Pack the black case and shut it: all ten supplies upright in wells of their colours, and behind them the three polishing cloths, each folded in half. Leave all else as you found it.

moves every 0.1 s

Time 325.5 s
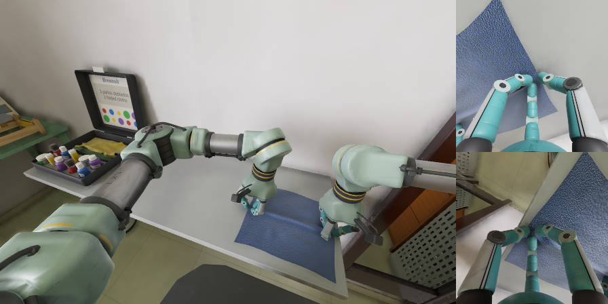C536 R572615316508600497406508534012t500487647i512507646m488507646e620543274 L520615335492600504406491534010t500519646i507496646m490495647e455561341 E520536

Rt500489500i493496500m507496499
hold
hold
hold
Rt500499500
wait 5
R500499500 L498500499
R500498500 L499498499
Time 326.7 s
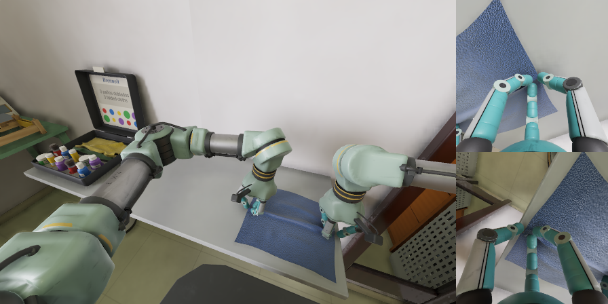C536 R571615316508600497406508534013t500476647i509505647m492504646e620543274 L520615335492600504406491534009t500519646i507496646m490495647e455561341 E520536

R500496500 L499497499
R500494499 L499495499m504502498
R499492499 L499493499
R499491499 L499491498
R499491499500500499500 L500490499
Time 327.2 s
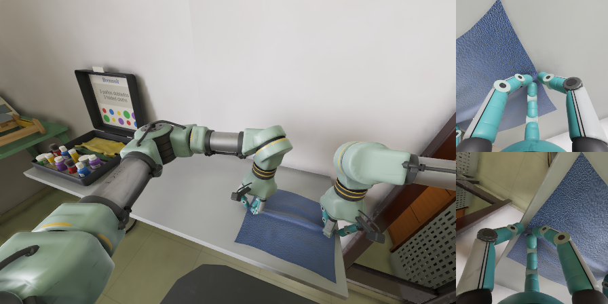C536 R572613316508600497406509534012t500476647i508504647m492504646e620541274 L520613334492600503406491534007t500519646i507496646m493496646e455560341 E520536

R499491499 L500490499
R499491499 L500490499
R499491499 L500491499
R499491499 L500491499500501500500
R499492499 L500492499
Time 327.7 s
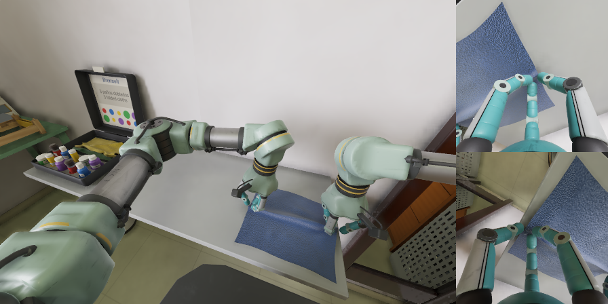C536 R571610316509600497406509534012t500476647i508504647m492504646e620539274 L520610334492600503406491534007t500519646i507496646m493496646e455557341 E520536

R499493499 L500493499
R499494499 L500494499
hold
hold
hold
hold
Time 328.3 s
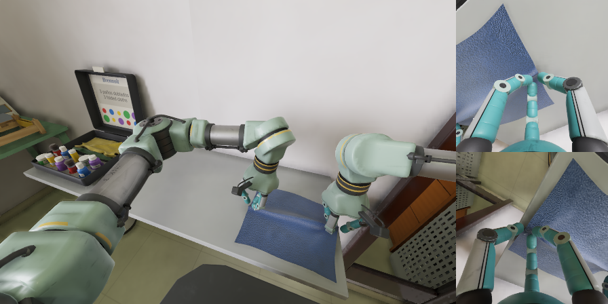C536 R571609316509600497406509534012t500476647i508504647m492504646e619538273 L520609334491600503407491534007t500519646i507496646m493496646e456556341 E520536

Ri515510499m484510500 Lt500503500i513492500m488492500
Rt500494500i523514498m477515499 Lt500511500i519489500m481489500
Ri521512499m479513500
Rt500496500i509505500m491505500
Ri501500501m499500501
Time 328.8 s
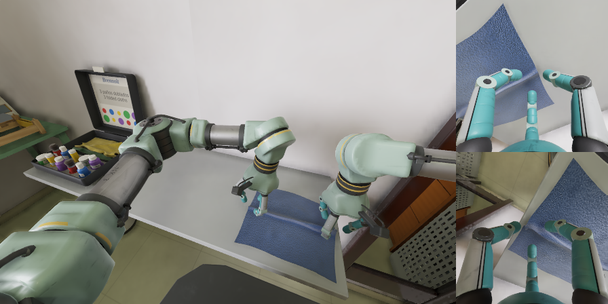C536 R571609316509600497406509534047t500470647i528516646m472516646e619538273 L520609334491600503407491534042t500530646i525486646m475486646e456556341 E520536

Ri498499501m502499501
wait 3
R500499500 L498499500
hold
R501499499 L498500500
R501500499501500500500 L498501499
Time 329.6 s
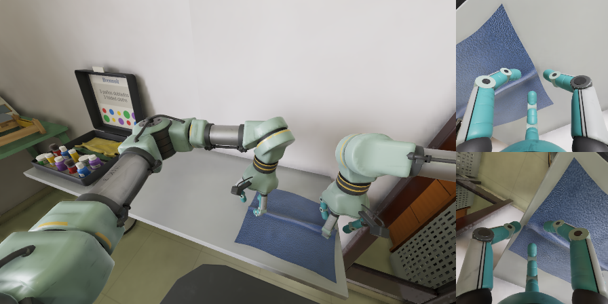C536 R572609316509600497406509534045t500470647i526515646m474515647e619538273 L520609335492600503407491534044t500530646i526485646m474485646e455556341 E520536

L497501499
R501500499 L497501499
R501500499
L498500500499499500500
R500500499 L498500500
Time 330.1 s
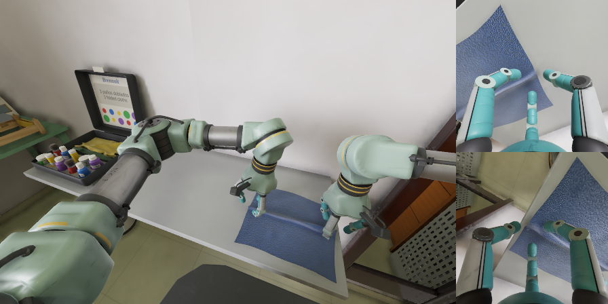C536 R572609316509600498406509534045t500470647i526515646m474515647e620538273 L519609335491600503406491534044t500530646i526485646m474485646e455557341 E520536

R500500499 L498500500
hold
R500499499
L499499499
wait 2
L499500499
R500500499
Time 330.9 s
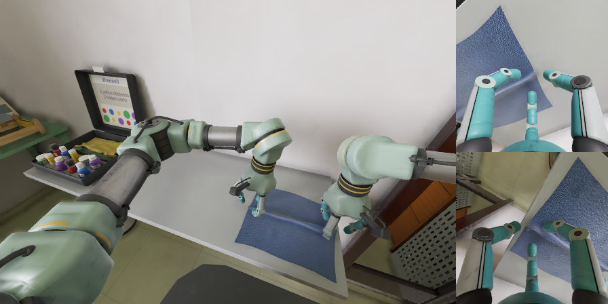C536 R572610316509600497406509534045t500470647i526515646m474515647e620539273 L519610335491600502406491534044t500530646i526485646m474485646e454557341 E520536

R500502499 L499502499
R499504499 L499503499
R499506499 L499506499501501499500
R499507499 L499507499
R499508499499500501500 L499508499
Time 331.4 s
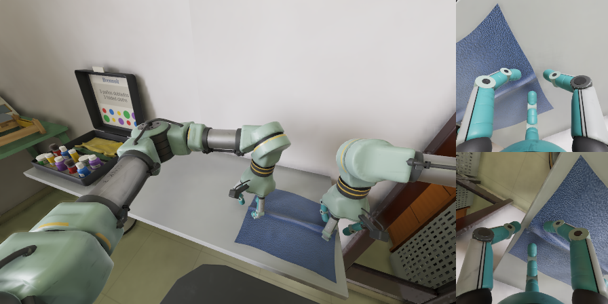C536 R572612316509600497406509534045t500470647i526515646m474515647e620540273 L519612335492600503406492534044t500530646i526485646m474485646e454558341 E520536

R499508499 L500508499
R500507499 L500508499
R500506499 L500507499
R500504499 L499505499
R499503499 L499502499501500500500
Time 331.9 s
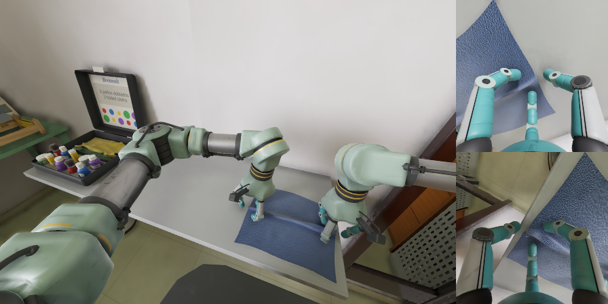C536 R572615316508600496406508534045t500470647i526515646m474515647e621542273 L519615335492600503406492534044t500530646i526485646m474485646e454561341 E520536

hold
hold
Rm501500500 L499500500i500500501m500500501
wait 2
Rt500505500i496498500m505497500 L500501499t500495500i496502500m504502500
R499500500 Lm505502500
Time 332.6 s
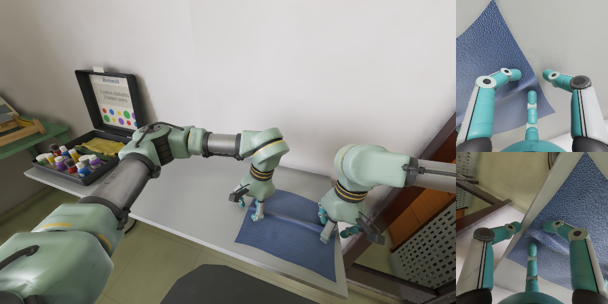C536 R572615316508600497406508534041t500473647i525514647m474515647e621543273 L519615335492600504406492534041t500528646i525486647m475486647e454561341 E520536

R498500500t500505500i496498500 L501501499t500495500i495502500m505503500
Rt500504500i496498500m506497500 Lt500496500i495502500m505503500
R498500499t500501500i498499500m503499499 L501501498t500499500i498501500m503501499
R498500499t500507498i492495497m510495496 Lt500493498i490505496m511506496
Rt500514494i483490492m520490491 Lt500499500i497501500m505502499
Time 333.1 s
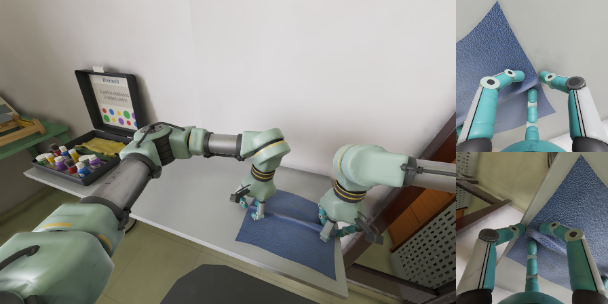C536 R572615316508600497406508534026t500480646i518510645m482510645e620543274 L519615335492600504406491534026t500521646i518490645m481490645e454561341 E520536

Rt500518491i478487487m523487487 Lt500494498i492504497m508504497
Rt500509496i489494495m511494495 Lt500490496i487507494m513507494
Rt500500501i499500501m501500501 Lt500489495i486508493
R499498499t500497503i502502503m498502503 Lt500506502i506496503m494496503
Rt500497503i503503503m497503503 Lt500510505i512493506m489493506
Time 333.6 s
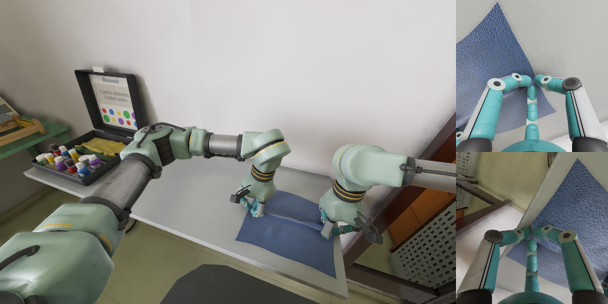C536 R572615316508600496406508534006t500488643i509505642m491505642e620543274 L519616335492600504406491534014t500517644i512493643m487493644e455561341 E520536

Ri504503503m496503503 Lt500510504i512493505m489493505
Rt500498501 Lt500503501i506497502m495497502
Rt500491502i508504503m492505503 Li496503501m504502501
Rt500492502i507504502 Li493504501m507504501
hold
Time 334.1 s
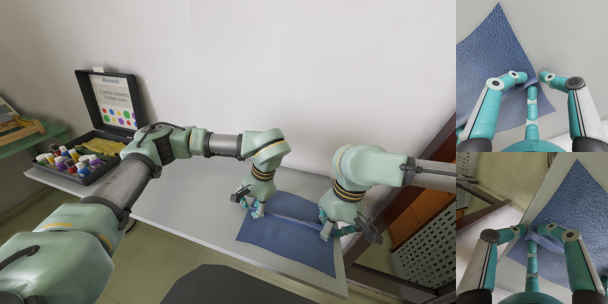C536 R572615316508600497406508534025t500479646i517510646m483510646e620543274 L520615335492600504406491534021t500522646i515492647m485492647e455561341 E520536

Li491504499m508504499
Li492504498m509505498
hold
Rm498501501
Ri502501501
Rm498501501
Rm497501501
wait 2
Rt500497500i493496501m507496501
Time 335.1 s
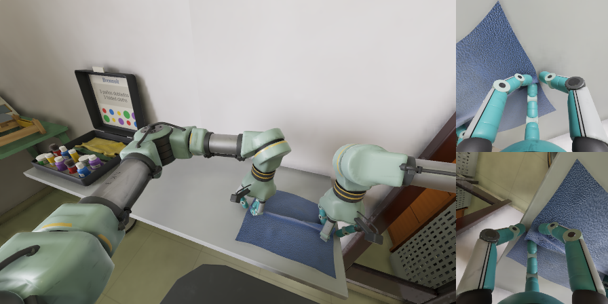C536 R572615316508600497406508534027t500478647i519511646m481511646e620543274 L520615335492600504406492534011t500522646i508496646m491495647e455561341 E520536

hold
Ri493496500
Ri490495498m510495498
Ri490495498m508496498 L499500499
Ri492496498
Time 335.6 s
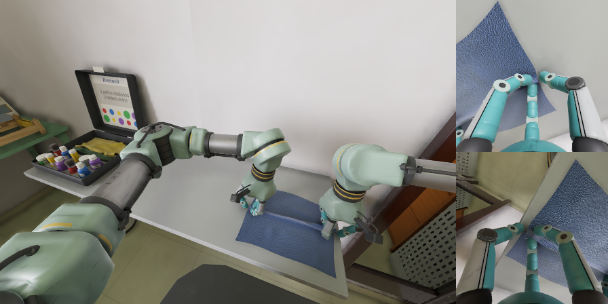C536 R572615316508600496406508534014t500475647i509505647m492505647e620543274 L520615335492600504406492534011t500522646i508496646m491496647e455561341 E520536

Rm503498499
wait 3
R500498500 L499498499
R500496500 L499497499
R499494500 L499494499
R499491499 L499492499
R498489499 L500489499
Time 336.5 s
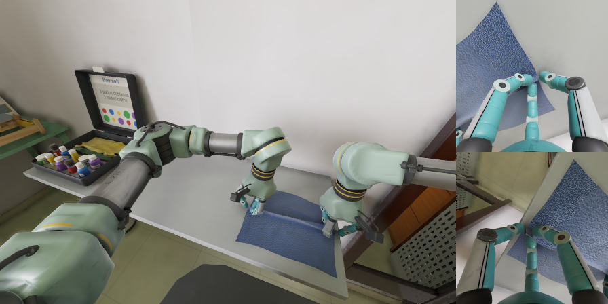C536 R572614316508600497406508534013t500476647i508504647m492504647e620542274 L520614335492600504406491534011t500522646i508497646m491496647e455560341 E520536

R499488499 L500489499
R499488499 L500488499
R499488499 L500488499499500500500
R499488499 L500487499
R499488499 L500487499
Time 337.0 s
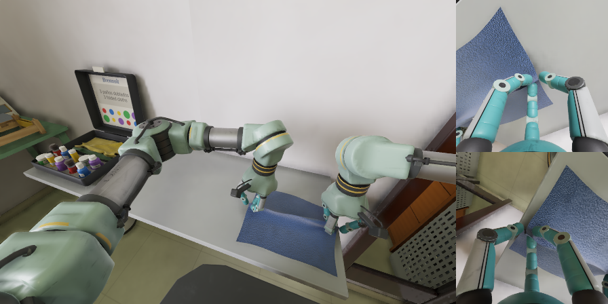C536 R571610316508600497406508534013t500476647i508504647m492503647e620539273 L520610335492600503406491534011t500522646i508497646m492496647e455557341 E520536

R499488499501500499500 L500488499
R499487499 L499488499
R499488499 L499488499
R499489499 L499489499
R499491500 L500491499
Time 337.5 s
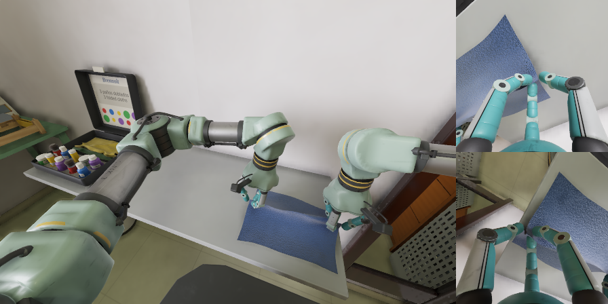C536 R571606316508600497406509534013t500476647i508504647m492503647e619535273 L520606335492600503406492534011t500522646i508497646m492496647e455554341 E520536

R499493500 L500493499
R499495499 L500495499
hold
hold
hold
R499498499
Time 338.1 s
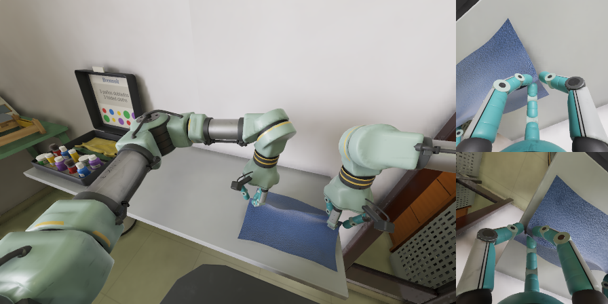C536 R571604316509600497406509534013t500476647i508504647m492503647e619534273 L520604335492600503406492534011t500522646i508497646m492496647e455553341 E520536

R499497499 L499497499
R500495499 L499495499
R500492500 L499492499
R500488500 L499488499
R499484500e499494499 L500484499
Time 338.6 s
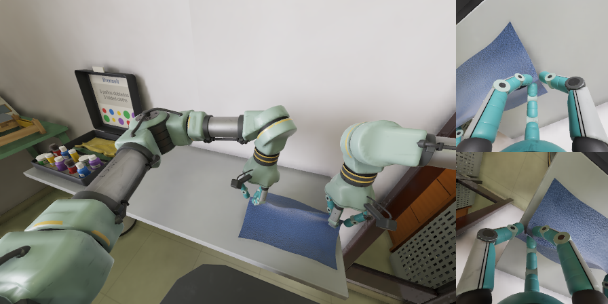C536 R571602316508600497406509534013t500476647i508504647m492503647e619533272 L520602334492600503406492534011t500522646i508497646m492496647e455552341 E520536

R499480499e498493499 L500480499
R499478499 L500478499
R500476499 L499477499
R500476499 L499476500
R500476500 L500476500
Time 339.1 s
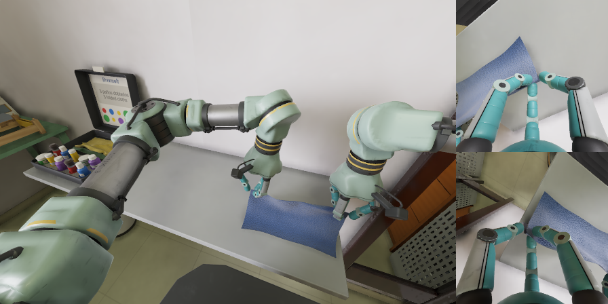C536 R571594316508600497406509534013t500476647i508504647m492503647e618528271 L520594335492600503406492534011t500522646i508497646m492496647e456546341 E520536

R500476501 L500476501
R500476503 L501476502
R501476504 L501476504
R502477506 L502477506501500500500
R502478507 L502478508
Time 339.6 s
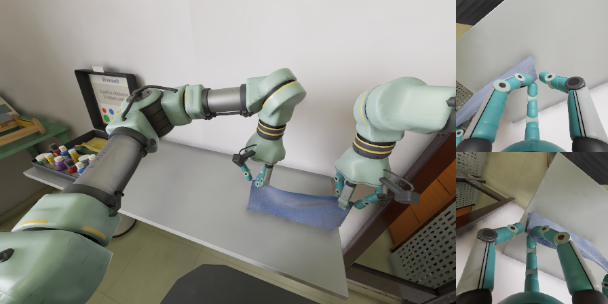C536 R572585318508600497406509534013t500476647i508504647m492503647e617523270 L521585336492600503406492534011t500522646i508497646m492496647e456539340 E520536

R503479509501499499500 L503479509501499500500
R504479510 L504479510
R504480511 L504480510502499500500
R504480511502500500500 L504480511502500499500
R504481511 L504481511
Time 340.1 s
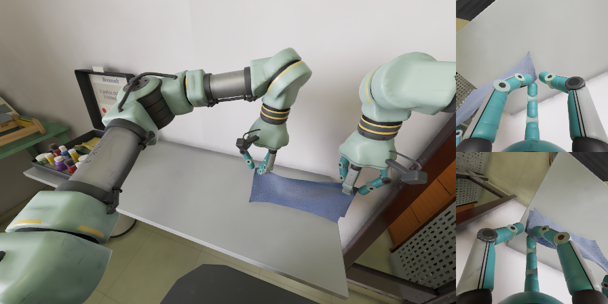C536 R574577322509600499406509533013t500476647i508504647m492503647e615519270 L522577341492600505406491533010t500522646i508497646m492496647e458533338 E520536

R504483509 L504483510
R503485508 L503485508501500500500
R502489506 L502489505
R501492504 L501492503501500500500
L500495501
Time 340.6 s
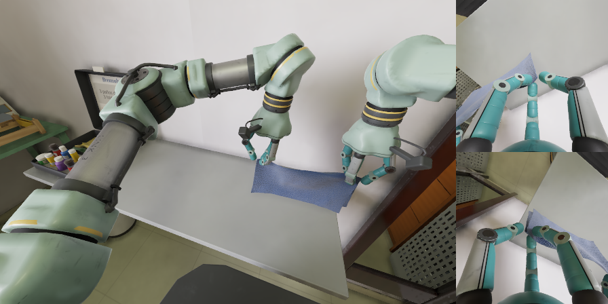C536 R575573325509600500406508534013t500476647i508504647m492503647e613516270 L524573344493600506406491533010t500522646i508497646m492496647e459529337 E520536

hold
hold
R499498499
hold
hold
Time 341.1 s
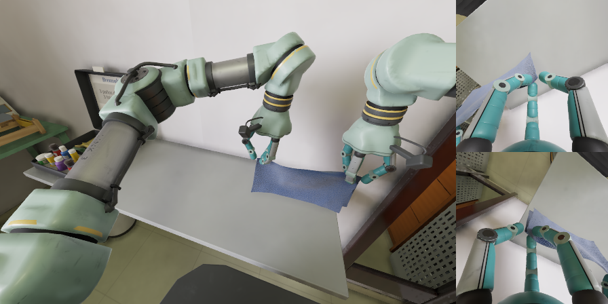C536 R575573326509600500406508534013t500476647i508504647m492503647e613516270 L524573344493600506406491533010t500522646i508497646m492496647e459528337 E520536

hold
hold
hold
hold
hold
hold
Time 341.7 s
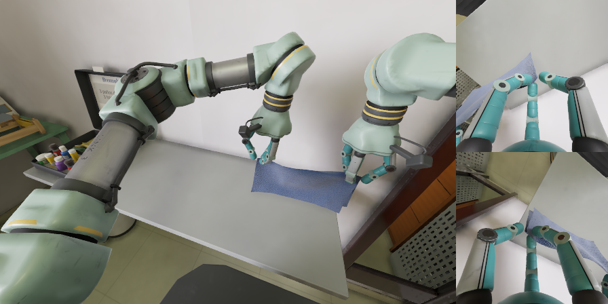C536 R575573326509600500406509534013t500476647i508504647m492503647e613516270 L524573344493600506406491533010t500522646i508497646m492497647e459528337 E520536

hold
hold
B500502500
B500507500
B500513500
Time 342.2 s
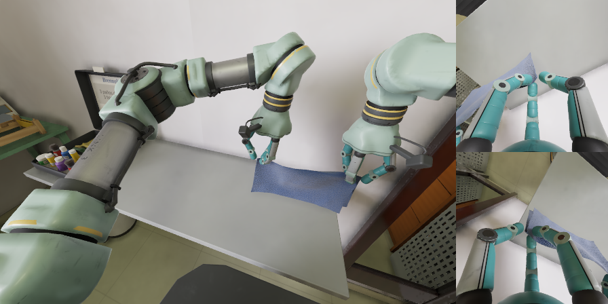C536 R575573326509600500406508534013t500476647i508504647m492503647e612516270 L523573344492600506406491533010t500522646i508497646m492497647e458528337 E520536

R497498500500500499500 B501519500
B501524500
B501530499
B501536499
B501541499
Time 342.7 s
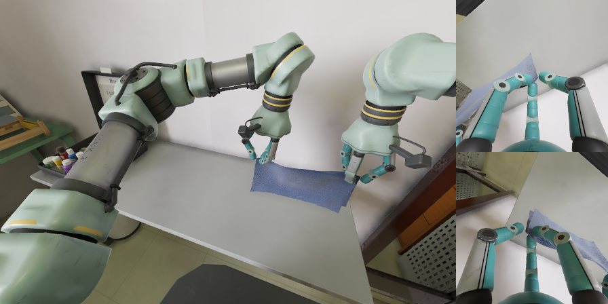C537 R573575326509600500407509534013t500476647i508504647m492503647e609519270 L521575344493600506406491534010t500522646i508497646m492497647e456531338 E520536

B501546499
B502551499
B502556499
R498499500 B502560500
B502563499
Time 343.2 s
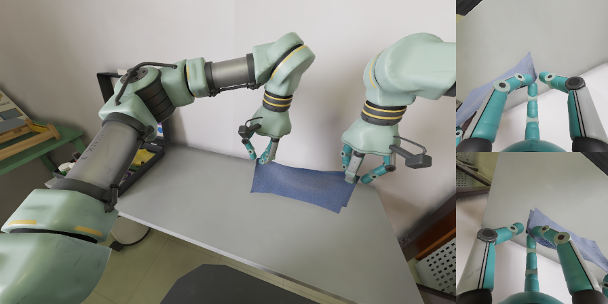C536 R574572325509600500406509534013t500476647i508504647m492503647e612515269 L523572343492600506406491533010t500522646i508497646m492497647e458527336 E520536

B502567499
B502570499
B502572499
B502574499
B502577499
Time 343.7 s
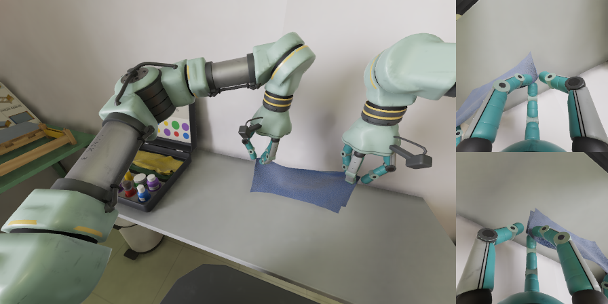C537 R572574327509600500407509535012t500476647i508504647m492503647e609518272 L521574346493600506406491534010t500522646i508496646m492497647e456530340 E520536

B502578499
B502579499
B502579499
B503579499
B503578499
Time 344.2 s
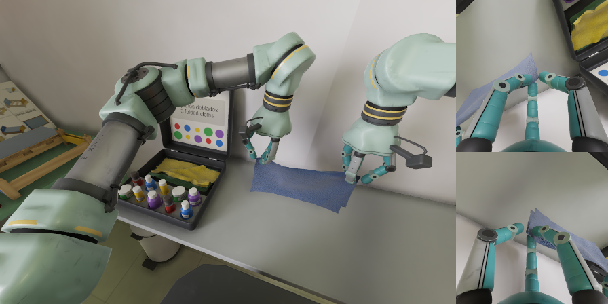C535 R567569331509600500406509534012t500476647i508504647m492503647e605513276 L515569350493600506406491533010t500522646i508496646m492497647e451525342 E520536

B503577498
B502576498
B502574499
B502572499
B502569499
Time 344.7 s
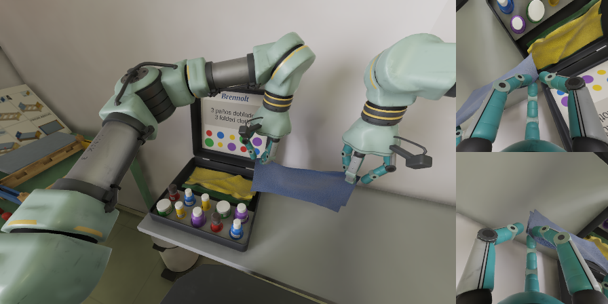C536 R568573327510600500406509534012t500476647i508504647m492503647e606516271 L516573345493600506406491534010t500522646i508496646m492497647e452528338 E520536

B502565499
B502562499
B502558499
B501554499
B501549500
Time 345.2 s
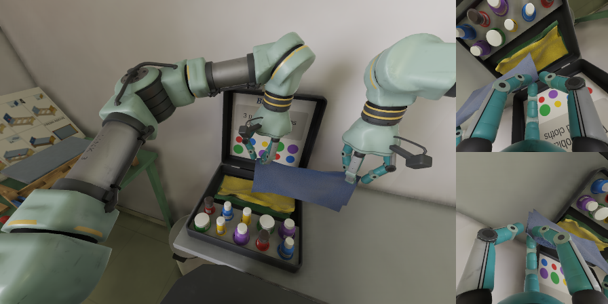C537 R572572324510600499407509534012t500476647i508504647m492503647e610516269 L521572343493600506406491534011t500522646i508496646m492497647e457528336 E520536

B501545500
B501539499
B501534499
B501528499
B501523500
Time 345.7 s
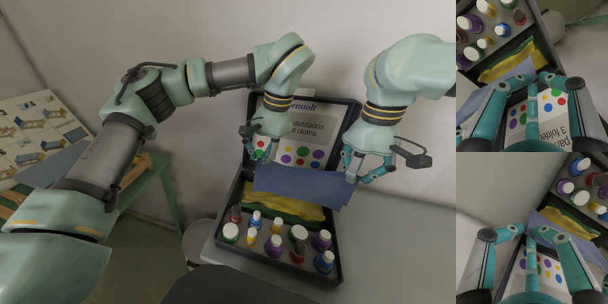C537 R573578319510600499407509535012t500476647i508504647m492503647e610522263 L522578338493600506407491535010t500522646i508496646m492497647e458534331 E520536

B501516500
B501511500
hold
hold
hold
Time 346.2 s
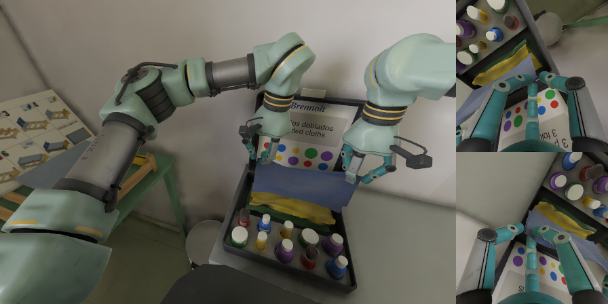C536 R576574326510600500406509533012t500476647i508504647m492503647e614518270 L524574344493600506406491533010t500522646i508496646m492497647e460530336 E520536

hold
hold
hold
hold
hold
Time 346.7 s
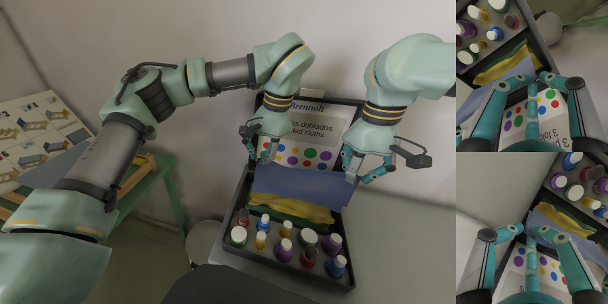C536 R575574326509600500406509533012t500476647i508504647m492503647e613518271 L524574344493600506406491533010t500522646i508496646m492497647e459530336 E520536

hold
hold
hold
hold
hold
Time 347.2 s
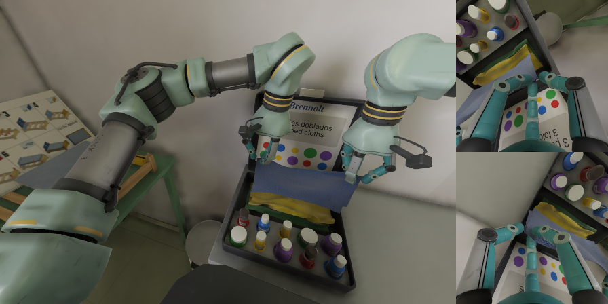C536 R575574326509600500406509533012t500476647i508504647m492503647e613518271 L524574344493600506406491533010t500522646i508496646m492497647e459530336 E520536

hold
hold
hold
hold
hold
hold
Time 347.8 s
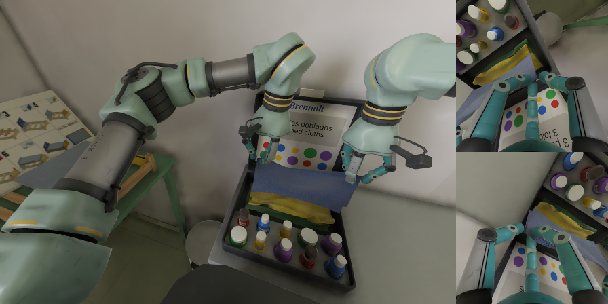C536 R575574326509600500406509533012t500476647i508504647m492503647e613518271 L524574344493600506406491533010t500522646i508496646m492497647e459530336 E520536

hold
hold
hold
hold
hold
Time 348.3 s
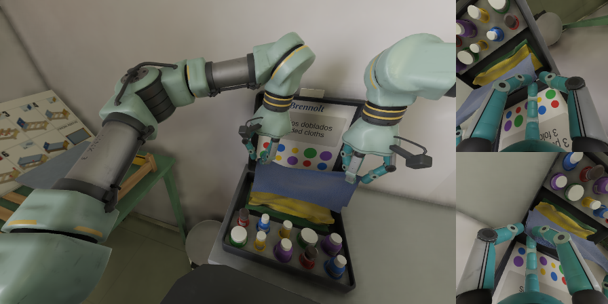C536 R575574326509600500406509533012t500476647i508504647m492503647e613518271 L524574344493600506406491533010t500522646i508496646m492497647e459530336 E520536

hold
hold
hold
hold
hold
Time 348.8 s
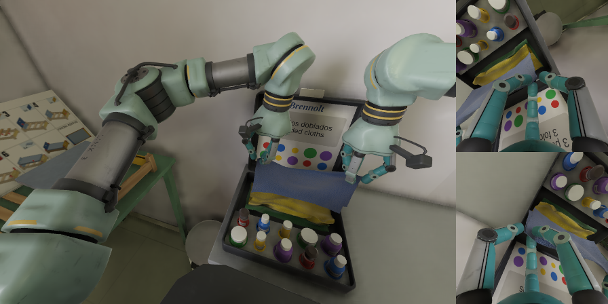C536 R575574326509600500406509533012t500476647i508504647m492503647e613518271 L524574344493600506406491533010t500522646i508496646m492497647e459530336 E520536

hold
hold
hold
hold
hold
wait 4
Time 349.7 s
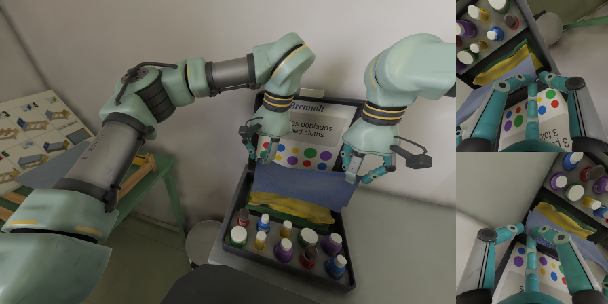C536 R575574326509600500406509533012t500476647i508504647m492503647e613518271 L524574344493600506406491533010t500522646i508496646m492497647e459530336 E520536

hold
hold
R500499500 L499499500
R500499501 L500499501
R500500504501500500500 L500500504501500500500
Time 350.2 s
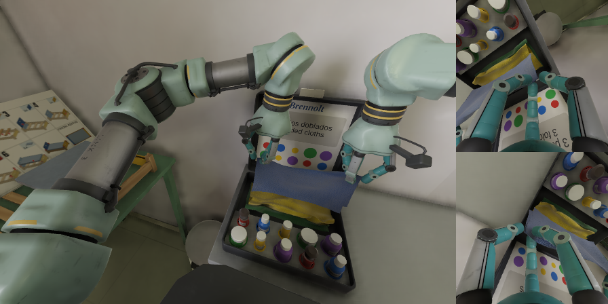C536 R576574326509600500406509533012t500476647i508504647m492503647e613518271 L524574344493600506406491533010t500522646i508496646m492497647e459530336 E520536

R500500507 L500500507
R501501510502500499500 L500501510502500499500
R501502513502499499500 L501501512502500499500
R502502515503499499500 L501502514503500499500
R501502516503499499500 L501502515503499499500
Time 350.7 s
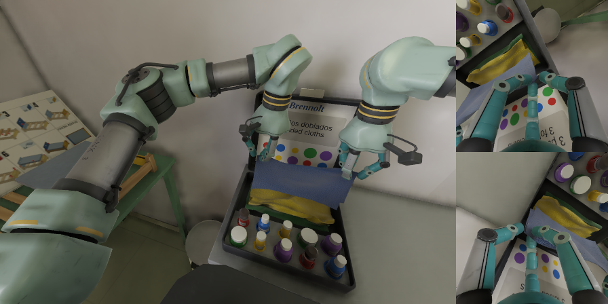C536 R576575331510599502406509533012t500476647i508504647m492503647e612519273 L524575349493599508406491532010t500522646i508496646m492497647e460530336 E520536

R502502516503499499500 L501502516503499499500
R502503516503499499500 L501502516
R502503516503499499500 L501502516503500499500
R502503516503500499500 L502502515503500499500
R502503516503500499500 L502502515503500499500
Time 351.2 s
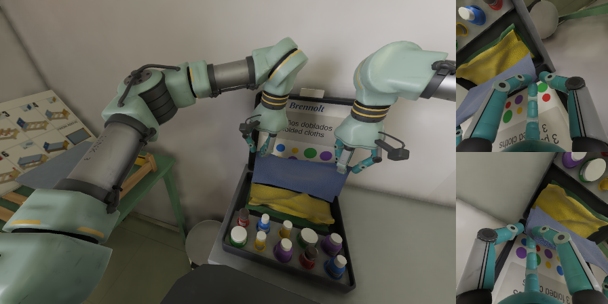C536 R577577338511599506406509532012t500476647i508504647m492503647e611522276 L525576355494599512405491531010t500522646i508496646m492497647e460531336 E520536

R502502516503499499500 L502502515503499499500
R502502516503499499500 L501502516503499498500
R501503516503499499500 L501502515
R501505515503500499500 L501503514503500499500
R501508513 L501505512502500499500
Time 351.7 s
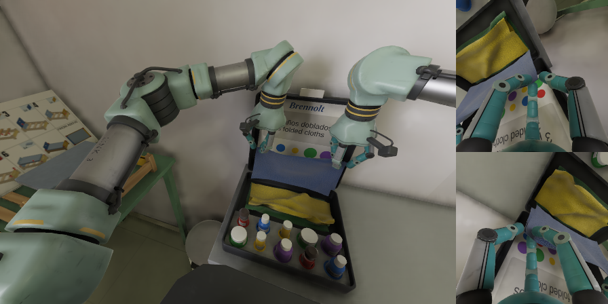C536 R578579345512599509406509532012t500476647i508504647m492503647e609525279 L526578362496599515405491530010t500522646i508496646m492497647e461532337 E520536

R501511509 L501509509
R501513506 L500511506
R501515503 L500513503
R500516501 L500513501
R500517500 L500512500
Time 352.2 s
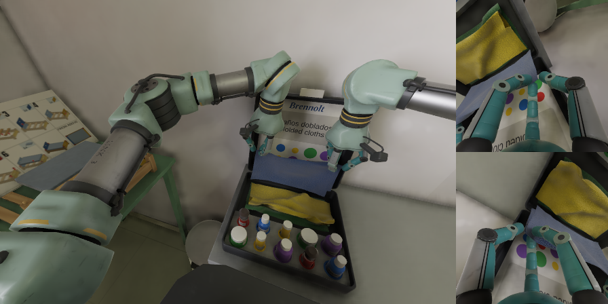C536 R578585347513599510406509532012t500476647i508504647m492503647e608529281 L526583364496599516405492530010t500522646i508496646m492497647e461535337 E520536

R499517498 L499511499
R499516497500499500500 L499510497499500500500
R498516496499499500500 L498509495
R498515494498500501500 L497509492498500501500
R497514492497500501500 L497509490498500501500
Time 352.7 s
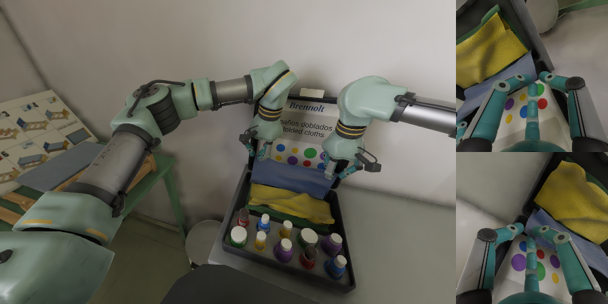C536 R578591346512599509405509531012t500476647i508504647m492503647e610533282 L526587363496599514405492530010t500522646i508496646m492497647e460538338 E520536

R496512489497500501500 L496510488497500501500
R496511487497500501500 L496510487497500501500
R496510487497500501500 L495510487496500501500
R496509487497501501500 L495510486496500501500
R495509487496500501500 L495510486496500501500
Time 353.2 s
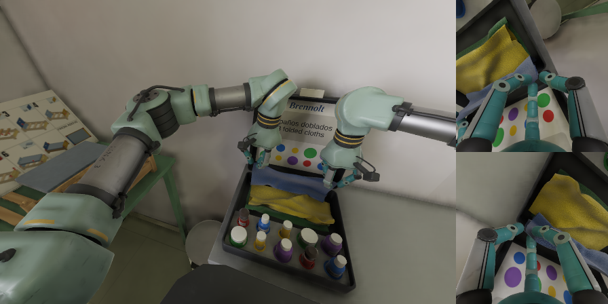C536 R577596342511599505405509531012t500476647i508504647m492503647e611535281 L524592358494599510405492531011t500522646i508496646m492497647e459541339 E520536

R495509487496500501500 L495510486497500501500
R495509487496500502500 L495511486497500502500
R496509487496500502500 L495511487496499502500
R496509488496501502500 L495511487496500502500
R496509488496500501500 L495511487496500501500
